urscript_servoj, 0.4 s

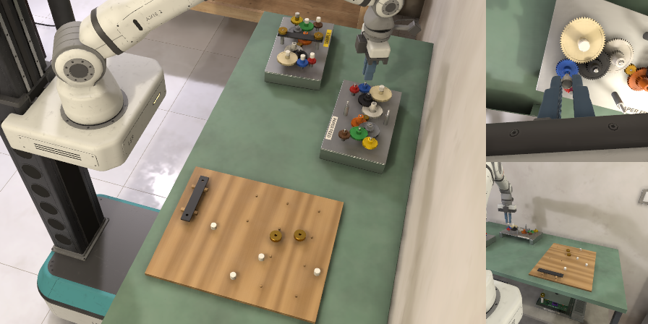R joints -27 56 59 0 65 6, 684 323 962, 0 0 -100, 35 -94 -1, 12. Torso joints 545. Base. Camera 714 -822 1893, -20 62 -76, 95 31 0
servoj([-0.4757, 0.9731, 1.0384, 0.0067, 1.1310, 0.1105])
rq_move(227)
set_torso([0.545])
set_base([0.000, 0.000, 0.0000])

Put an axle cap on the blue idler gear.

servoj([-0.4756, 0.9899, 1.0484, 0.0065, 1.1039, 0.1101])
rq_move(255)
